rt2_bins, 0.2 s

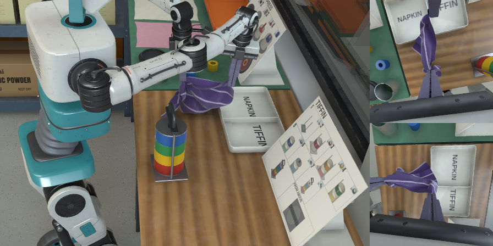R 600 -21 189, -6 4 -100, 90 -43 -7, 2. L 453 75 181, 8 0 -100, -38 -92 -3, 2. Base. Camera -258 -1398 1222, 36 71 -61, 91 -40 7

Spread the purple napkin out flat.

0 133 121 144 128 126 130 255 137 137 146 130 123 101 255 128 128 128
